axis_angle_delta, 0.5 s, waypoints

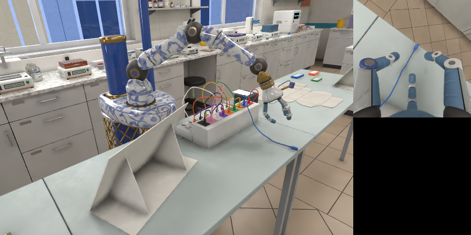R 663 361 139, 49 14 -86, 14 -99 -8, 62, tips 0 -39 146, 34 19 147, -34 20 146. Base. Camera 1071 -592 593, -70 58 -42, 65 76 -4

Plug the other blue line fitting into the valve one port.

position: 6.0 -2.4 -9.3; rotation: 0.77 -0.49 -0.41 5.1; gripper: 6.3; thumb: 0.0 0.0 0.0; index: 0.1 0.1 -0.1; middle: 0.0 0.0 0.0
